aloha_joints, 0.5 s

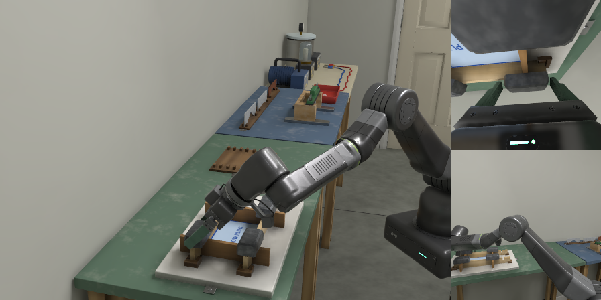R joints -17 60 42 -39 59 71, 859 61 77, 51 -41 -76, 63 78 0, 102. Torso joints 375. Base. Camera 1218 1062 673, -36 -86 -35, -92 39 1
[-0.291, 1.053, 0.727, -0.683, 1.027, 1.238, 0.92, 0.375, 0.000, 0.000, 0.000]

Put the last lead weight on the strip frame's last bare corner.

[-0.332, 0.921, 0.798, -0.672, 1.101, 1.231, 1.00, 0.375, 0.000, 0.000, 0.000]
